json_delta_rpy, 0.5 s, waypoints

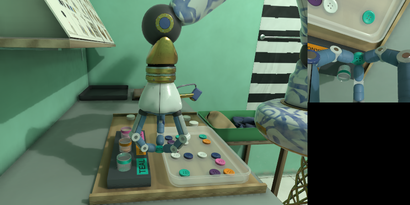R 554 226 877, -1 5 -100, 7 100 5, 19, tips 0 -18 132, 15 8 132, -15 9 133. Base. Camera 569 592 1092, 0 -96 -28, -100 0 2

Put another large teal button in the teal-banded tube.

{"arm": {"position": {"x": 76.0, "y": 0.2, "z": -8.0}, "rotation": {"roll": -2.7, "pitch": -0.4, "yaw": -6.7}, "grip": 0.03, "thumb": {"thumb_x": 0.0, "thumb_y": 2.6, "thumb_z": -1.5}, "index": {"index_x": -5.2, "index_y": -2.6, "index_z": -2.9}, "middle": {"middle_x": 5.3, "middle_y": -2.6, "middle_z": -2.9}}}
